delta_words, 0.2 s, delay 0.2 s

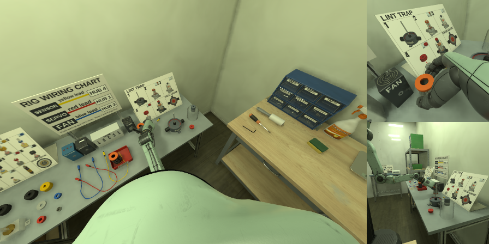R -318 796 553, -64 70 33, 46 0 89, 70, tips 19 11 149, 30 100 150, 8 99 150, -13 48 80. Camera 867, 0 80 60, 100 0 0

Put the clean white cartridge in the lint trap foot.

R left 4 down 5 away 2 tipaway 0 close 28t500512500i500485500m500488500r500500499
